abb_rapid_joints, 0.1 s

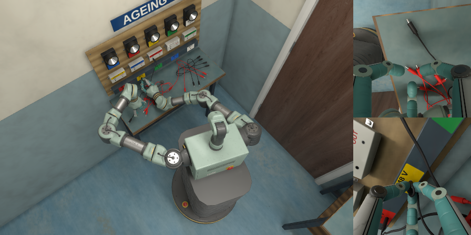R joints 76 -16 -108 55 3 -67 -49, 701 230 905, 95 32 -1, -1 0 -100, 5, tips 0 -13 146, 7 4 147, -9 6 146. L joints 101 55 -99 99 -119 108 51, 497 329 891, 0 0 -100, 74 67 0, 30, tips 0 23 133, 20 -12 132, -20 -11 133. Torso joints 265. Base. Camera -329 277 2298, 44 -11 -89, -31 -95 -3
T_ROB_R: MoveAbsJ [76.4,-15.6,-107.6,55.5,2.7,-67.0,-49.0], vmax, fine, tool0;
T_ROB_R: g_MoveTo 5.2;
T_ROB_R: Set_thumb [0.0,-13.2,146.3];
T_ROB_R: Set_index [6.7,3.7,146.9];
T_ROB_R: Set_middle [-9.2,6.0,145.9];
T_ROB_L: MoveAbsJ [101.0,54.8,-99.0,99.1,-118.6,108.0,51.4], vmax, fine, tool0;
T_ROB_L: g_MoveTo 29.5;
T_ROB_L: Set_thumb [0.0,22.9,132.7];
T_ROB_L: Set_index [19.5,-11.6,132.4];
T_ROB_L: Set_middle [-19.7,-11.2,132.8];
Set_torso [265.1];
Set_base [0.0,0.0,0.0];

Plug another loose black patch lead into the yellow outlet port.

T_ROB_R: MoveAbsJ [76.3,-18.3,-109.0,47.6,1.0,-61.0,-48.6], vmax, fine, tool0;
T_ROB_R: g_MoveTo 10.5;
T_ROB_R: Set_thumb [0.0,5.8,135.3];
T_ROB_R: Set_index [-18.3,-10.3,126.9];
T_ROB_R: Set_middle [13.8,-8.0,128.9];
T_ROB_L: MoveAbsJ [100.9,54.6,-99.0,98.5,-118.5,107.9,51.0], vmax, fine, tool0;
T_ROB_L: g_MoveTo 29.9;
T_ROB_L: Set_thumb [0.0,23.3,132.9];
T_ROB_L: Set_index [19.1,-10.8,132.7];
T_ROB_L: Set_middle [-19.6,-11.1,132.9];
Set_base [-0.2,-0.1,0.0];
